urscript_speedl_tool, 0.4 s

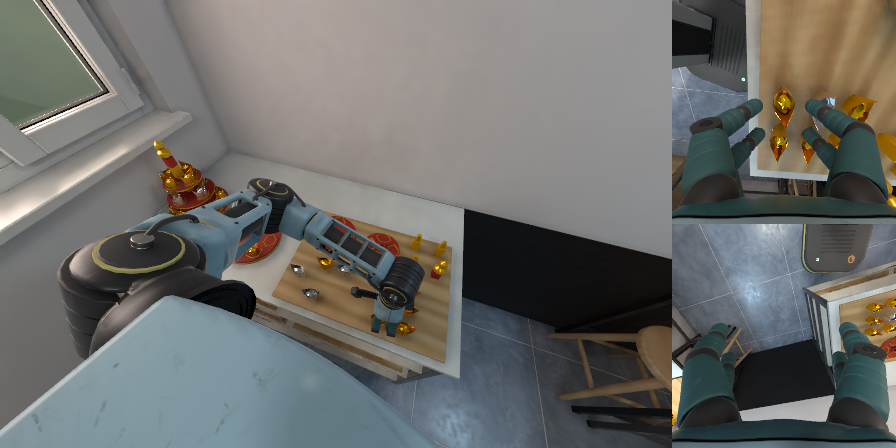R 443 334 -91, 0 100 1, -81 0 59, 112, tips 19 -66 131, 19 66 131, -19 66 131, -19 -66 131. L 123 615 176, 0 100 1, 24 -1 97, 43, tips 19 30 131, 19 -30 131, -19 -30 131, -19 30 131. Base. Head 36 52. Camera 1454, 0 79 62, 100 0 0

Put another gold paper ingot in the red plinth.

speedl(in_tool([0.000, 0.000, 0.000, 0.00, 0.00, 0.00]), a=5) # right
rq_move(0) # right
set_thumb([0.000, 0.000, 0.000]) # right
set_index([0.000, 0.000, 0.000]) # right
set_middle([0.000, 0.000, 0.000]) # right
set_ring([0.000, 0.000, 0.000]) # right
speedl(in_tool([0.003, -0.001, 0.027, 0.02, 0.00, -0.09]), a=5) # left
rq_move(190) # left
set_thumb([0.000, -0.028, 0.000]) # left
set_index([0.000, 0.027, 0.000]) # left
set_middle([0.000, 0.030, 0.000]) # left
set_ring([0.000, -0.030, 0.000]) # left
set_base([0.000, 0.000, 0.000])
set_head([0.00, 0.00])
